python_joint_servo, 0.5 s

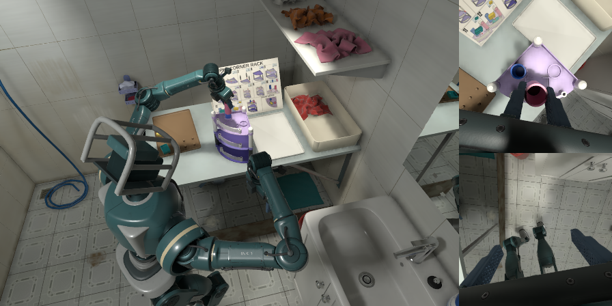R joints 107 52 -84 116 -72 102 -103, 380 -202 227, 0 0 -100, -18 -98 0, 110. L joints 115 34 -90 73 -87 93 39, 588 212 326, 34 0 -94, 0 -100 0, 30. Torso joints 391. Base. Camera -70 -630 1165, 41 54 -74, 75 -66 -6
right.servo_j([1.861, 0.911, -1.474, 2.030, -1.262, 1.782, -1.805])
right.gripper.move(0.110)
left.servo_j([2.007, 0.590, -1.577, 1.267, -1.510, 1.632, 0.683])
left.gripper.move(0.030)
torso.move(0.391)
base.move(0.000, 0.000, 0.000)

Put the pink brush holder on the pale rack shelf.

left.servo_j([1.905, 0.436, -1.603, 1.143, -1.561, 1.524, 0.715])
left.gripper.move(0.000)
